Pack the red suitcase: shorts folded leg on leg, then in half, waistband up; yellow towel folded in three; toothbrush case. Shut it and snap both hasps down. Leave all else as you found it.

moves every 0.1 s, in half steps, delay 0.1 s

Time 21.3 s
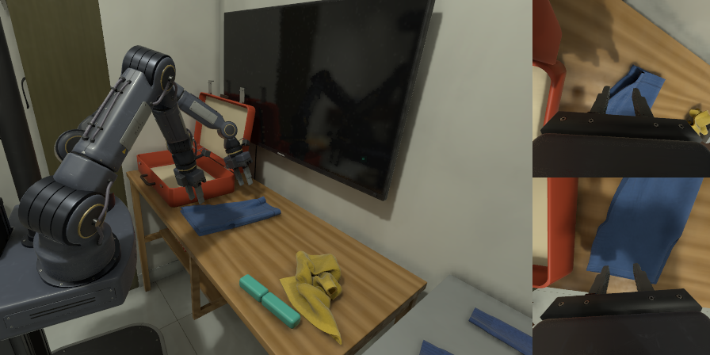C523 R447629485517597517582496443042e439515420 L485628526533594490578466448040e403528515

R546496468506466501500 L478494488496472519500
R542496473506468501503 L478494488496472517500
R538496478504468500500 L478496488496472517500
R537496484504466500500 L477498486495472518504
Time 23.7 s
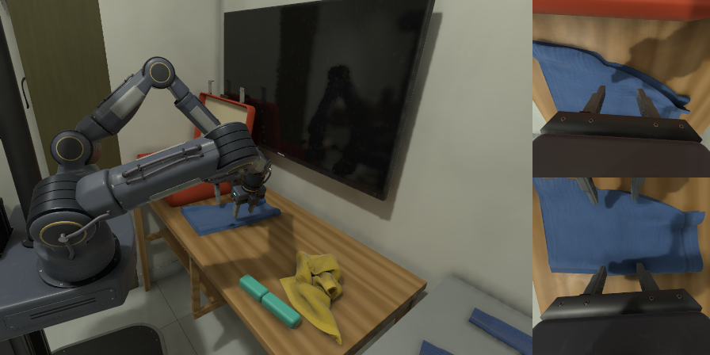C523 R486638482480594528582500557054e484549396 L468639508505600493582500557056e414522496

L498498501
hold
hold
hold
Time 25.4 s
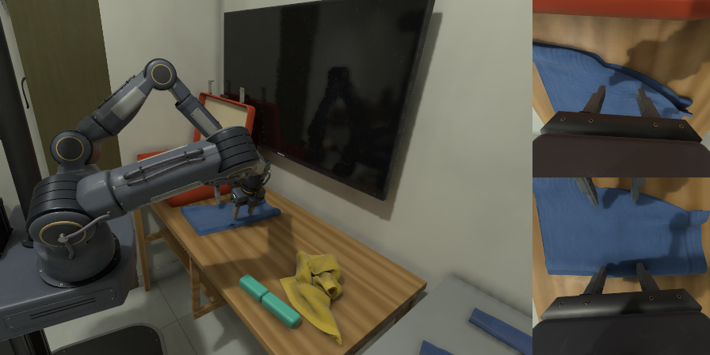C523 R486642483480594528582500557054e485552397 L468642508505600493582500557056e416525496

R497522502 L499522498
R497520502 L497522499
R498516501 L497516499
R498508501 L500508500500500500497
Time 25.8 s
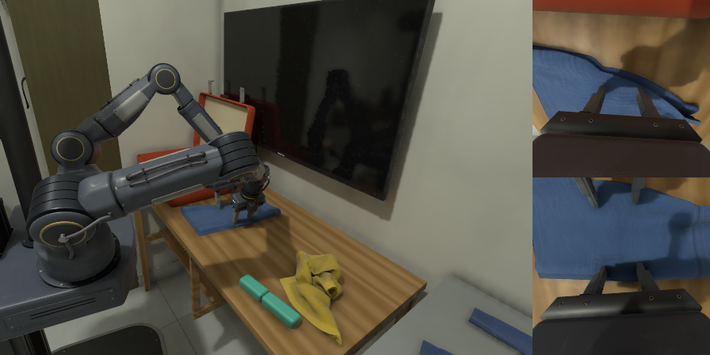C523 R485647484480594529582500557054e485555398 L468647508505600493582500557056e418527497

R499504498 L499502498500500500496
L499502498500500500509
R499504498
hold
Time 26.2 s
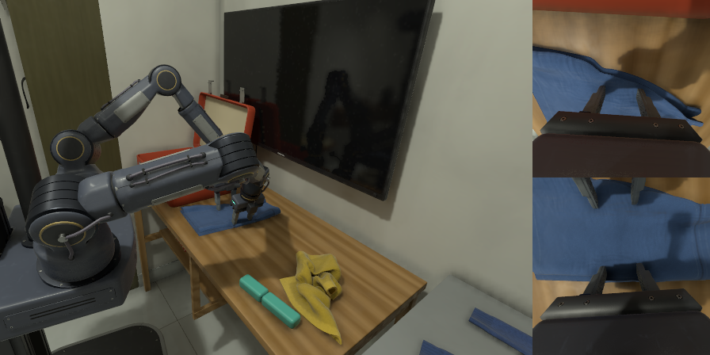C523 R485647484480594529582500557054e485555398 L468648508505600493582500557053e418528497

hold
hold
hold
R499504498499500498496 L497502499500500500495
hold
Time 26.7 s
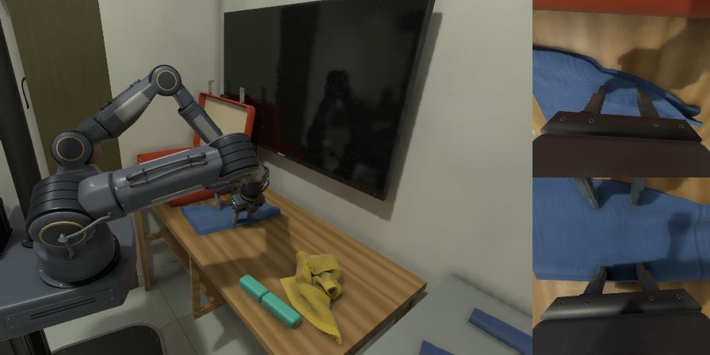C523 R485647484481594529582500557054e485555399 L468648508505600493582500557055e418528497

hold
hold
hold
hold
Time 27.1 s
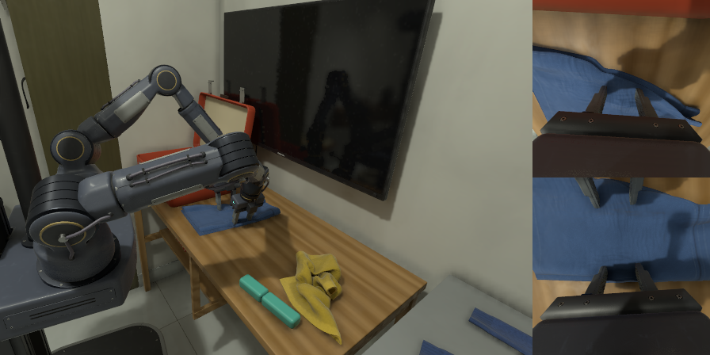C523 R485647484481594528582499557050e485555399 L468648508505600493582500557050e418528497

R498504497500500500495 L499502498500500500495
hold
hold
hold
R498504497498500501495 L496502498500500500495
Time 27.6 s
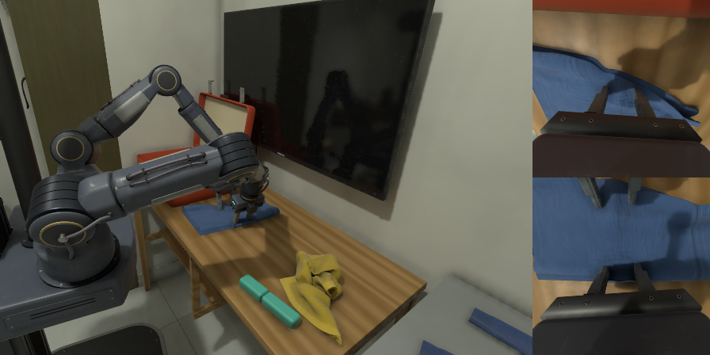C523 R485647484481594529582499557046e485555399 L468648508505600493582500557046e418528497

hold
hold
hold
R499504498500500500495 L499502498500500500495
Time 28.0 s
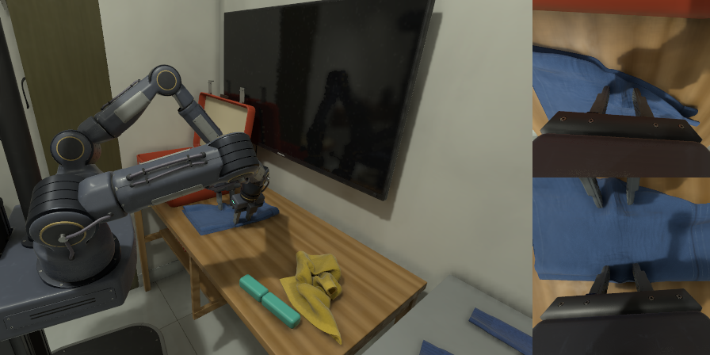C523 R485647484481594528582500557041e485555399 L468648508505600493582500557041e418528497

hold
hold
hold
R498504497500500500494 L497502499500500500495
hold
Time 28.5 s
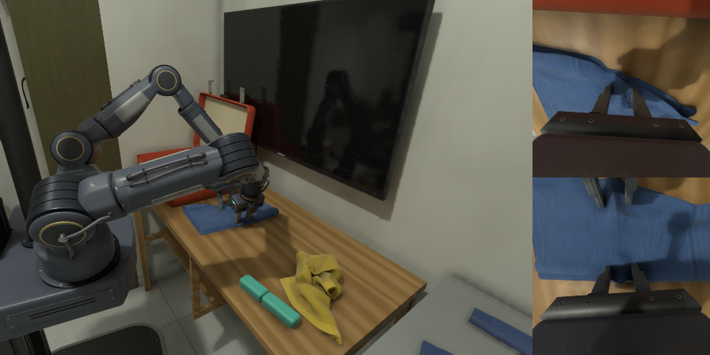C523 R485647484481594529582500557031e485555398 L468648508505600493582500557032e418528497

hold
hold
R498504497498498501496 L496502498500500500495
hold
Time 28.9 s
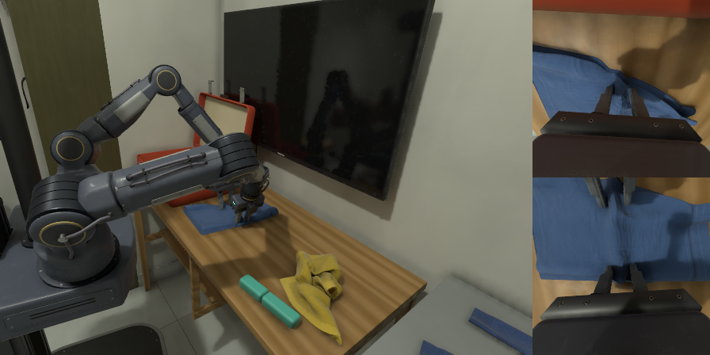C523 R485647484480594529582500557027e485556398 L468648508505600493582500557027e418528497

R499504498499500498500
hold
R498504497500500500494 L499502498500500500495
hold
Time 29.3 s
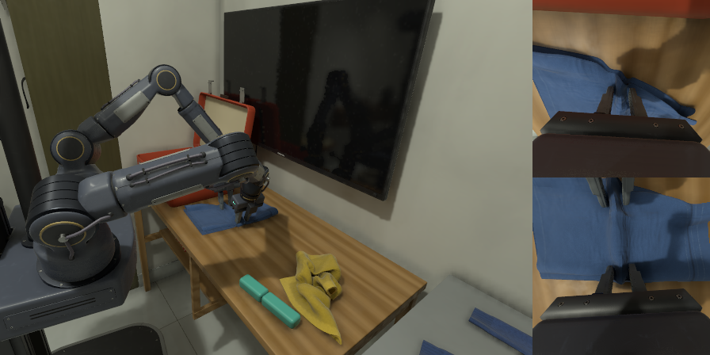C523 R485647484481594529582499557022e485555399 L468648508505600493582500557022e418528497

hold
hold
R499504498498500501495 L497504499500500500495
hold
R498504497
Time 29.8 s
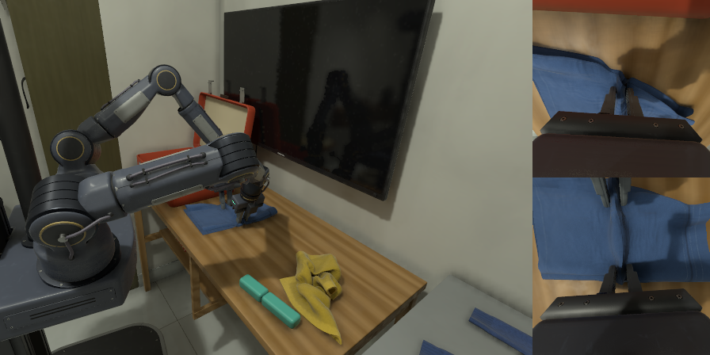C523 R485647484480594528582500557018e485556399 L468648508505600493582499557018e418528497

hold
R498504497499500498494 L496502498500500500494
hold
hold
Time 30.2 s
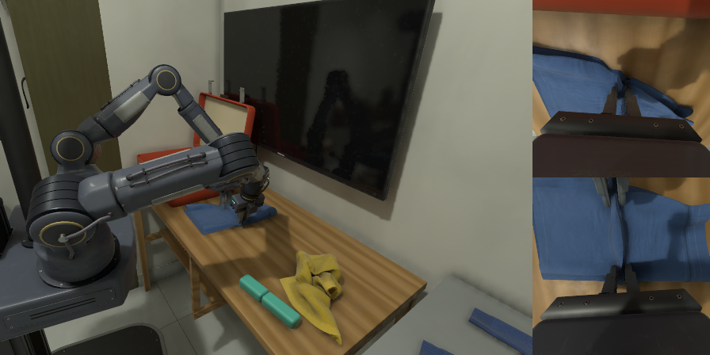C523 R485647484481594528582499557013e485555399 L468648508506600493582499557013e418528497

hold
R498504497498500501493 L498504497501500502493
R498504497498500501493 L498504497499500503493
L497504499
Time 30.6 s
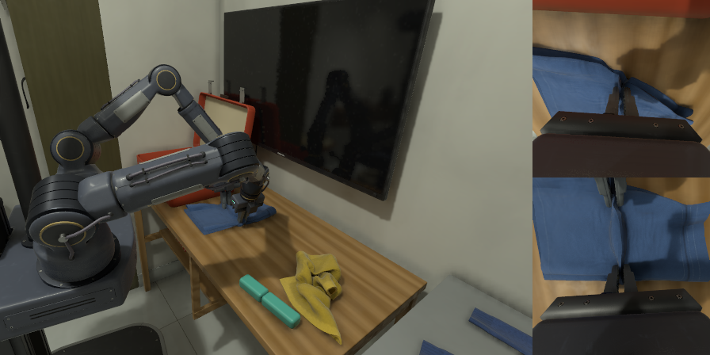C523 R485647484481594528582500557008e485555399 L468648508505600493582500557008e419528497

R498504497500500500500
hold
L497504499500498500500
hold
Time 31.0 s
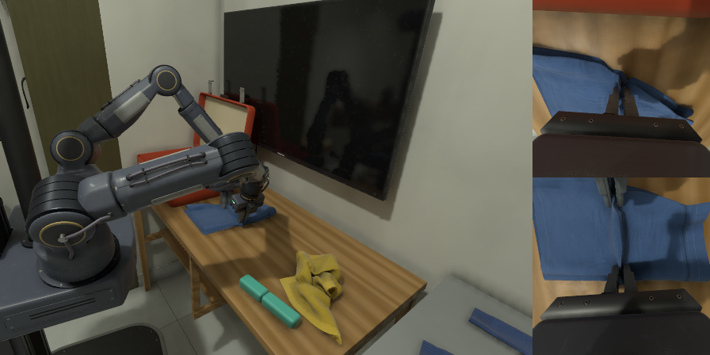C523 R485647484481594529582499557008e485555398 L468648508505600493582500557008e418528497

L497504499500500500500
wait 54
R498500497 L497498499
R498494497 L497492499
R498482497 L497480499
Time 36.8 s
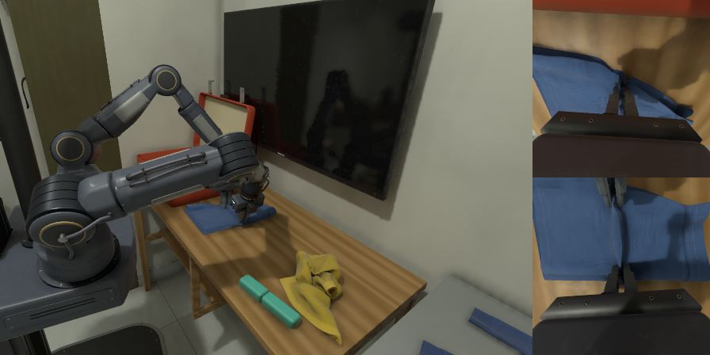C523 R485646484481594529582499557008e485555398 L468647508505600493582500557008e418527497

R498468497 L497466499
R499454498 L497452499
R499444498 L499444498
R499438498 L499438498
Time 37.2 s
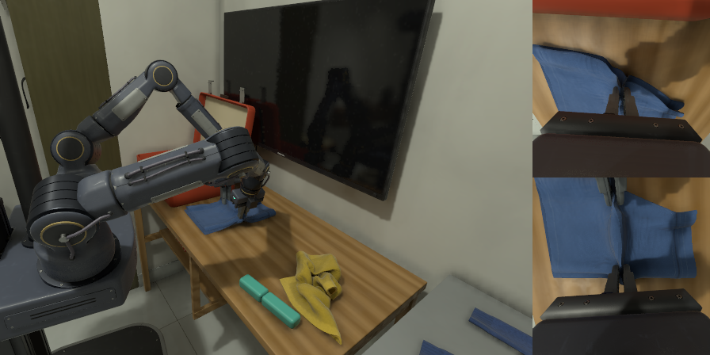C523 R485639484481594528582500557007e484549397 L468639508505600493582500557008e414522495

R497440499 L497440499
R497440499500502500500 L498440501502502499500
R497438499501502497500 L500438500
R497438499502502496500 L498438501501502497500
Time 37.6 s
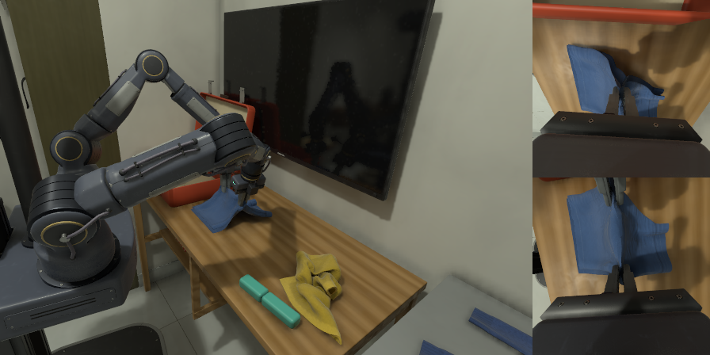C523 R485626484481594529583499556007e481542395 L468626508505600493583499556008e408515493

R496436500 L498436504502502496500
R494438502502502499500 L496438505503504498500
R494440502501504497500e490478492 L496440505e472482501
R494440502501504497500e490478492 L496440505501502497500
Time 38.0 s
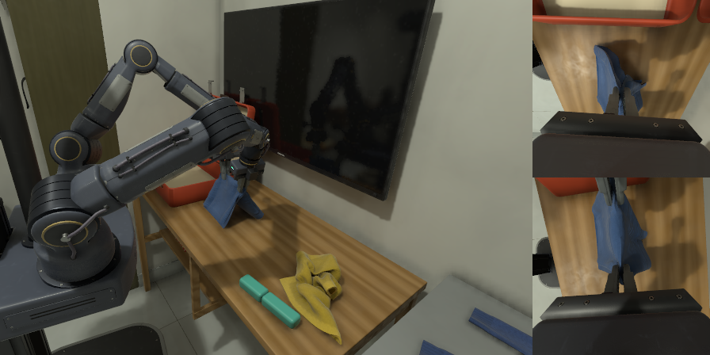C523 R484613484483594530584497555007e478535392 L468613509507600495584497554008e401510492

R492444503502502496500 L496442505502502496500
R493444504502502496500 L494444506502504496500
R493446507502504496500 L494446509502504496500
R492448514502506496500 L495448515502506496500
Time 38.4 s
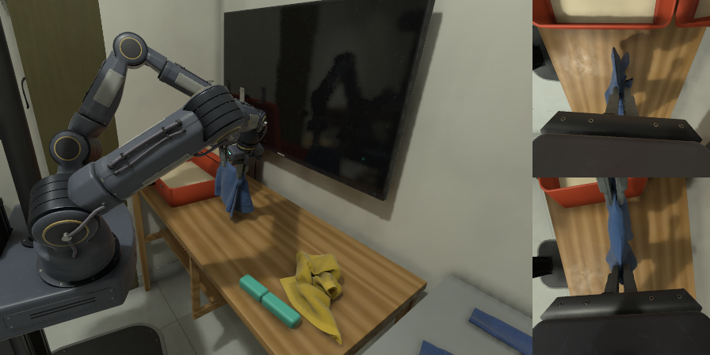C523 R483600485487594532585494553007e475530391 L467601511510599496585494553008e394506491

R490448521502508496500 L493450523502508496500
R487450527502508496500 L493452530502508496500
R484452531504508495500 L492454536502508496500
R482454535503508493500 L491454541504508495500
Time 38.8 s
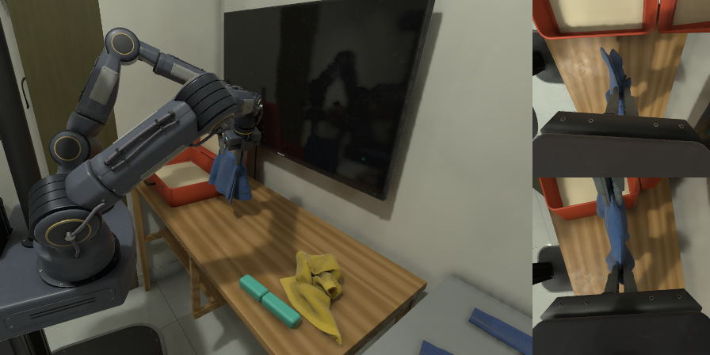C523 R481590490491594534587491548007e471525394 L466590516512599497587491548007e389504492

R480456539503508493500 L488456545504506495500
R481464538502506496500 L488462541502506496500
R487472527502504496500 L492472531502506496500
R490480518 L497482521
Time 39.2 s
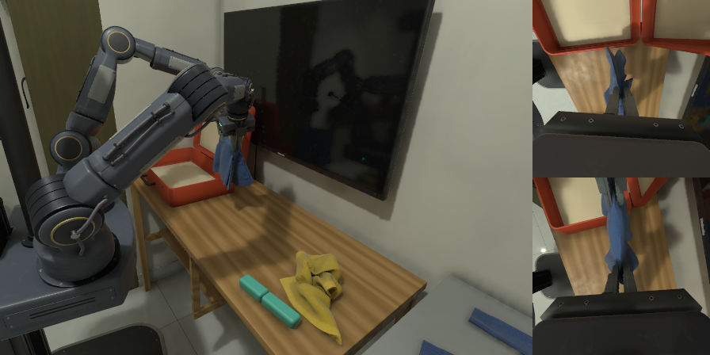C523 R477581499496593536589487544007e466523401 L464582526515599498589487543007e386504494

R494486509502502499500 L498488511
R498494504 L498494504
hold
hold
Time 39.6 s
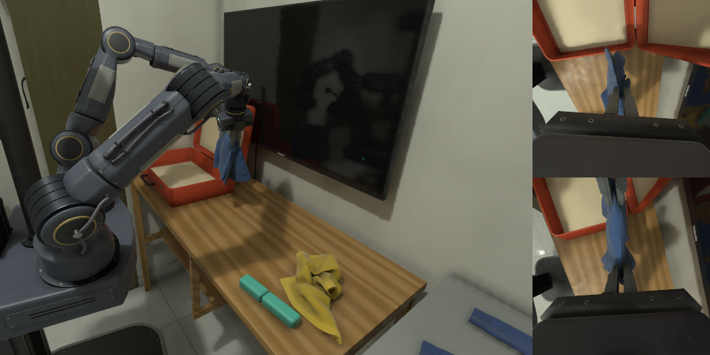C523 R477579501497593537590486542007e465523402 L464580528516599498590486542007e386504494

hold
hold
hold
R498498497
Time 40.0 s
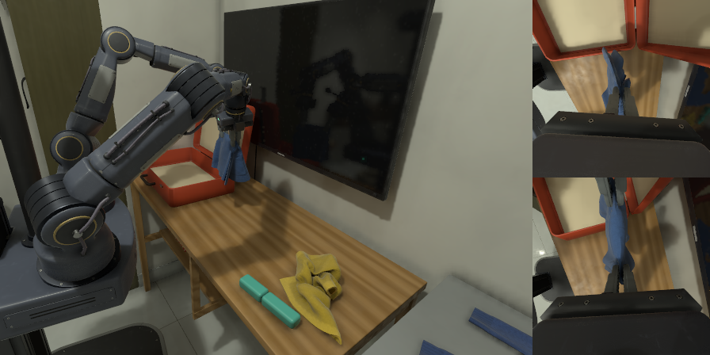C523 R476579501497593537590486542007e465523402 L464580528516599498590486542007e386504494

hold
R500498496
hold
hold
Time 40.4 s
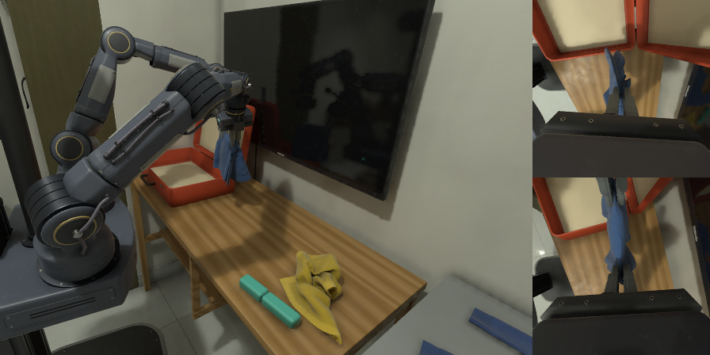C523 R476579501497593537590486542007e466523402 L464580528516599498590486542007e386504494

hold
hold
hold
hold
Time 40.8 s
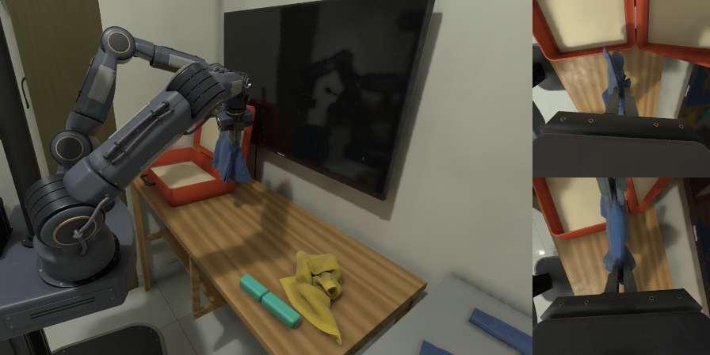C523 R476579501497593537590486542007e466523402 L464580528516599498590486542007e386504494

hold
hold
hold
hold
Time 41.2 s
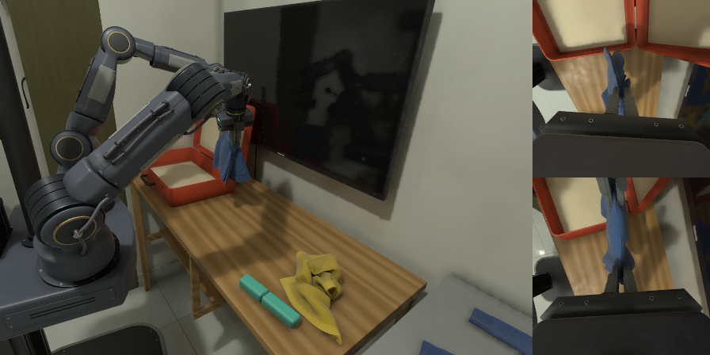C523 R476579501497593537590486542007e466523402 L464580528516599498590486542007e386504494

hold
B500502501
B499511506
B498524513
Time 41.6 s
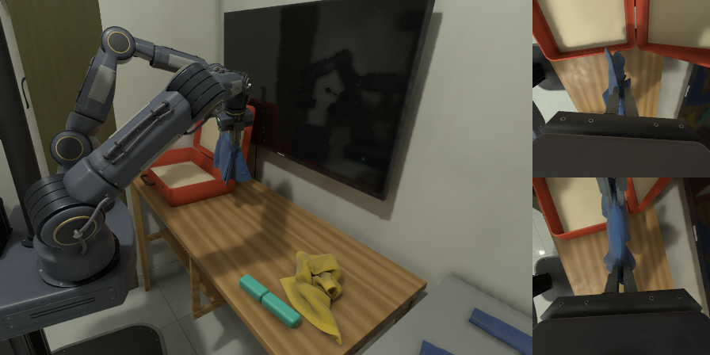C523 R476579501497593537589486543007e465523404 L463580529516599498589486542007e384504496

B497537519
B497548525
R495500503499502498500 B496555529
B495561533
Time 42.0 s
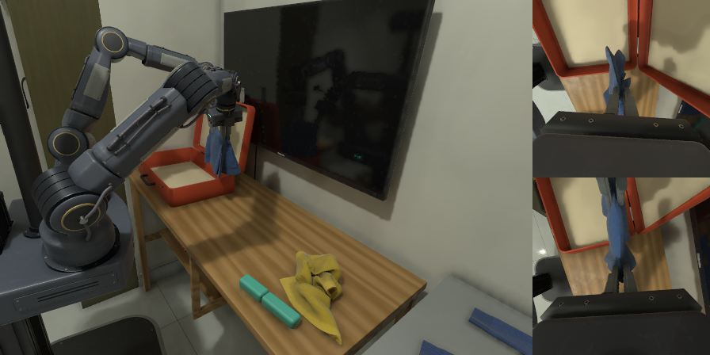C523 R461579522495593537587486548007e454523426 L446580549516599499587486548007e368504513

B494563534
B494561533
B495558531
B496552528
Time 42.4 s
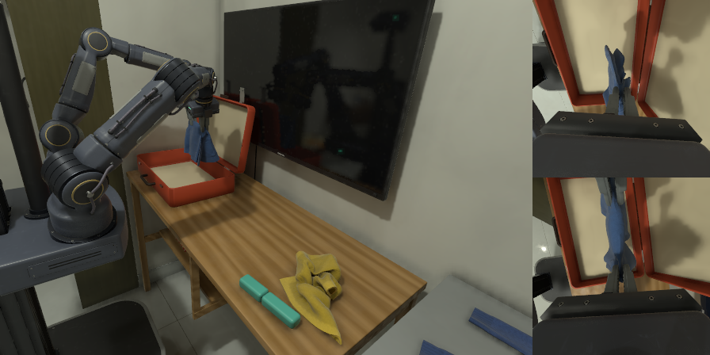C523 R434579553492593536582486556007e437523457 L416580578516599501581486556007e342504534

B497542523
B498530516
B499518510
hold
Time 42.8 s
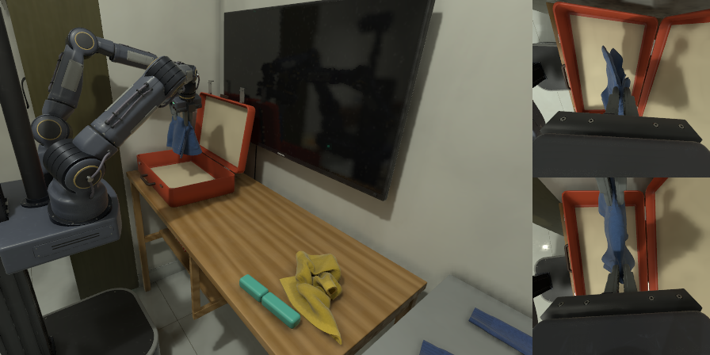C523 R416579571490593535578486561007e427523472 L397580594516599502578486561007e328504544

hold
hold
hold
hold
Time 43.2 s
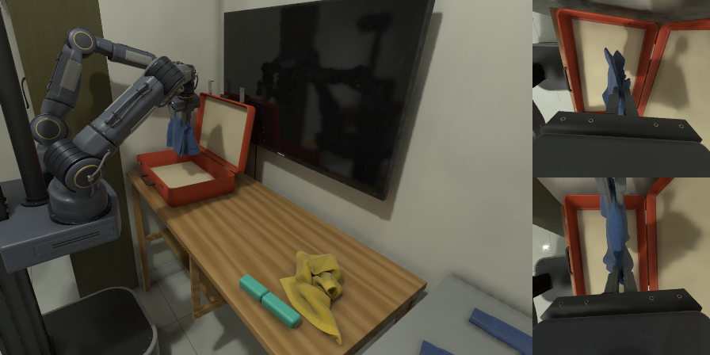C523 R416579571489593535578486561007e427523472 L397580594516599502578486561007e328504544

hold
hold
hold
hold
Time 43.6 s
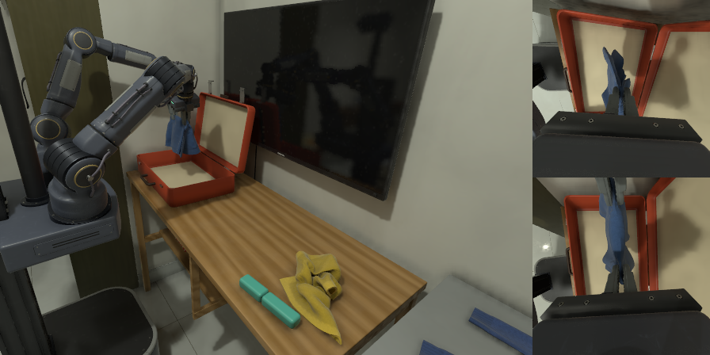C523 R415579571489593535578486561007e427523472 L396580595516599502578486561007e328504544

hold
hold
hold
hold
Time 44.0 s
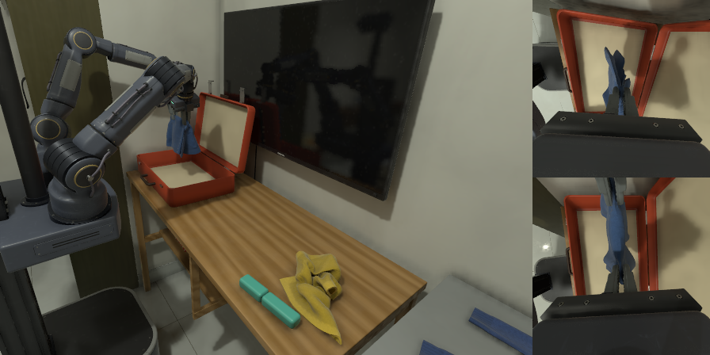C523 R415579571489593535578486561007e427523472 L397580595516599502578486561007e328504544

hold
hold
hold
hold
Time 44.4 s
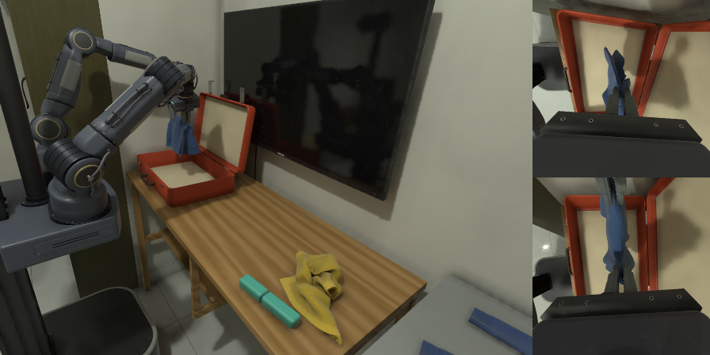C523 R415579571489593535578486561007e427523472 L397580595516599502578486561007e328504544

hold
hold
hold
hold
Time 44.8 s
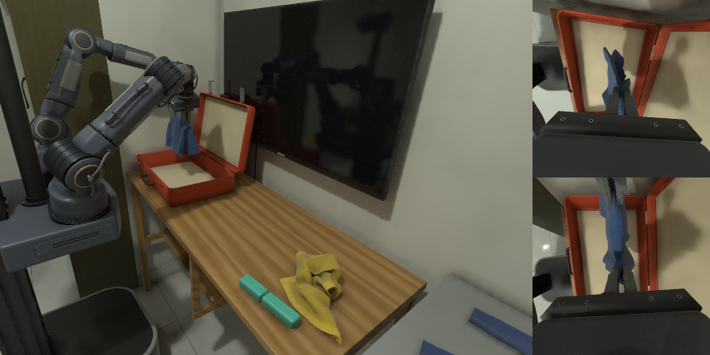C523 R415579571489593535578486561007e427523472 L397580595516599502578486561007e328504544

hold
hold
hold
hold
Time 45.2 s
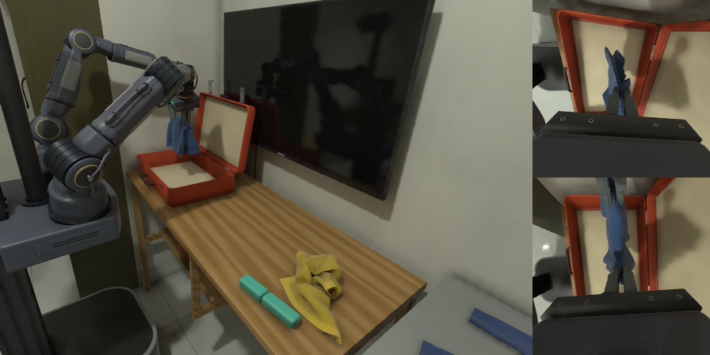C523 R415579571489593535578486561007e427523472 L397580595516599502578486561007e328504544

hold
hold
R497502499502500499500 L498502501502500499500
R497506502502500496500 L498506504502500496500
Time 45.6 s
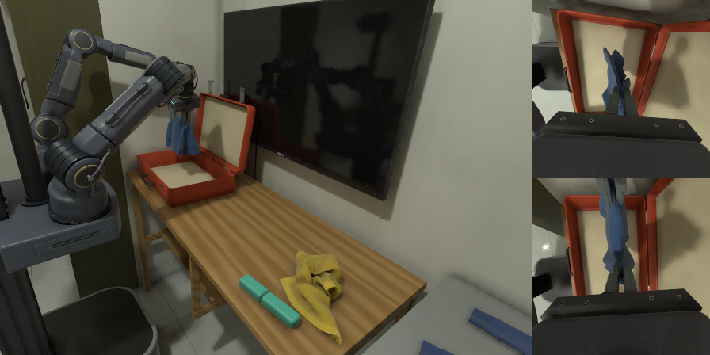C523 R415580571489593535578486561007e427523472 L397580595516599502578486561007e328504544

R495514508504500495500 L495514508504500495500
R494522513506500491500 L494520513506500491500
R496530519510500489500 L496530519510500489500
R496536524512500485500 L498536523512500485500
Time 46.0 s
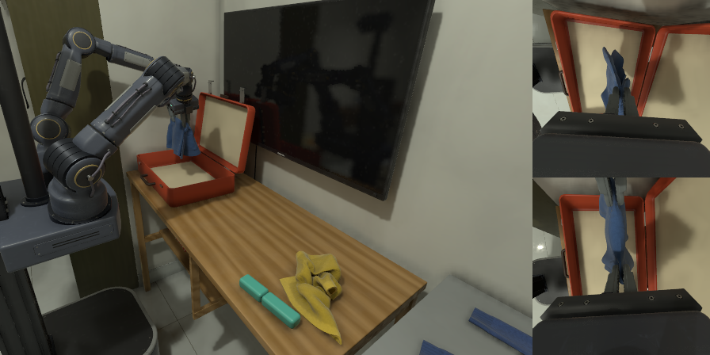C523 R414584574494592539577480560007e426523473 L396584598521598506577480561007e326504545

R501538523512500485500 L501538523512500485500
R503538519512500485500 L504536521512500485500
R508538516510500486500 L507538519510500486500
R510536515510500489500 L510536515509500487500
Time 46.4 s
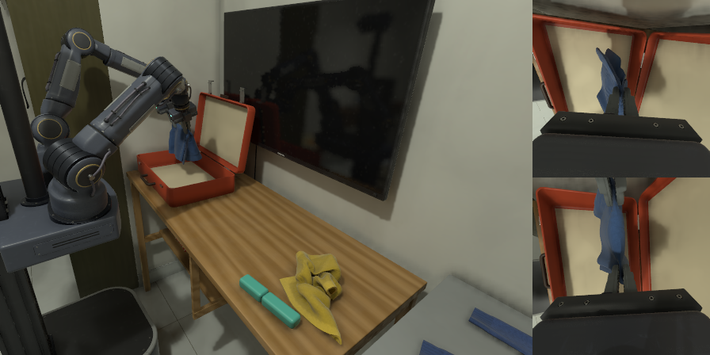C523 R415593579504589546574467558007e424524476 L396593603531594514574467558007e325505547

R514536515508500490500 L514536515508502490500
R517536515508500490500 L517538515506500491500
R521536518506500491500 L521538518507500493500
R522534517506500494500 L521534518507500493500
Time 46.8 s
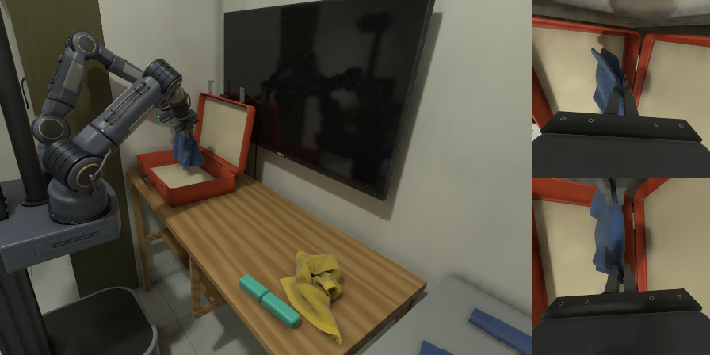C523 R418601583510585551572458556007e423526480 L400602607538591518572459556007e328508551

R520530513506500494500 L520528513506500494500
R516522511504500495500 L516520511504500495500
R511512507502500496500 L511512507502500496500
R508506502 L507506503
